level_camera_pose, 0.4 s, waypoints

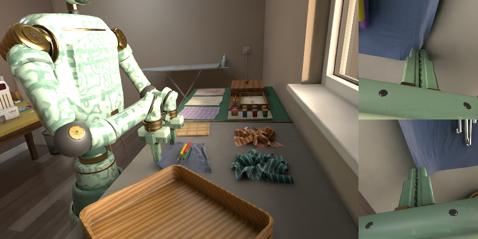R -118 415 782, 0 100 -1, 95 0 -30, 1. L -65 441 977, 1 100 0, -95 1 30, 2. Base. Camera 454, -3 33 95, 100 8 0
R471604446500600499595500470001 L484610494501600500405501530002 B500500500

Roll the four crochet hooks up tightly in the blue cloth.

R471604445500600500595500470001 L485608494500600500404500530000
